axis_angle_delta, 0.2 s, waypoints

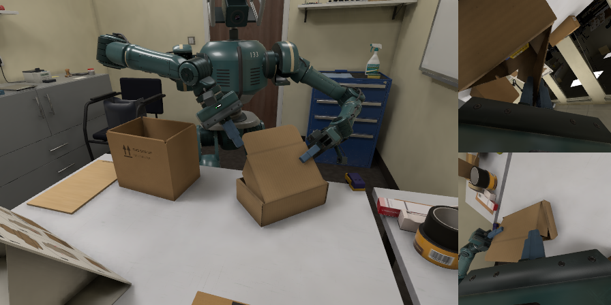R 535 -92 217, 27 47 -84, 21 -88 -42, 0. L 516 107 132, 47 -85 -24, 65 15 75, 8. Base. Camera 1132 -218 478, -89 15 -43, 18 98 -2

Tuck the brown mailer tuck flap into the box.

right position: -0.9 3.4 2.7; rotation: -0.98 0.10 0.19 7.8; gripper: 0.0
left position: -0.1 -0.1 -0.1; rotation: -0.19 0.69 -0.70 0.3; gripper: 0.0
base: 0.0 0.0 0.0
